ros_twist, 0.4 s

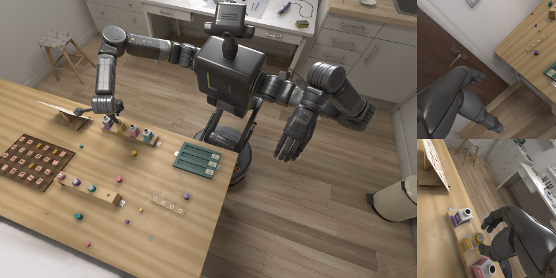R 465 -362 124, 0 0 -100, -66 -75 0, 29, tips 11 24 124, 24 68 125, 6 70 126, -10 42 57, -22 41 52. L 349 351 336, 0 0 -100, -100 0 0, 96, tips 15 12 123, 21 -106 124, 4 -106 125, -13 -107 122, -28 -104 102. Base. Camera 793 308 901, -48 -25 -84, -50 87 2

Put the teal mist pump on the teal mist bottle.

right_twist: {linear: {x: 0.165, y: 0.075, z: 0.065}, angular: {x: 0.00, y: 0.00, z: 1.17}}
right_gripper: {position: 0.046}
right_thumb: {thumb_x: 0.006, thumb_y: -0.007, thumb_z: 0.000}
right_index: {index_x: 0.000, index_y: 0.009, index_z: 0.000}
right_middle: {middle_x: 0.003, middle_y: 0.007, middle_z: -0.001}
right_ring: {ring_x: 0.000, ring_y: -0.003, ring_z: 0.010}
right_little: {little_x: 0.002, little_y: -0.003, little_z: 0.012}
left_twist: {linear: {x: -0.002, y: 0.000, z: 0.000}, angular: {x: 0.00, y: 0.00, z: 0.00}}
left_gripper: {position: 0.096}
left_thumb: {thumb_x: 0.000, thumb_y: 0.000, thumb_z: 0.000}
left_index: {index_x: 0.000, index_y: 0.000, index_z: 0.000}
left_middle: {middle_x: 0.000, middle_y: 0.000, middle_z: 0.000}
left_ring: {ring_x: 0.000, ring_y: 0.000, ring_z: 0.000}
left_little: {little_x: 0.000, little_y: 0.000, little_z: 0.000}
cmd_vel: {linear: {x: 0.000, y: 0.000}, angular: {z: 0.000}}
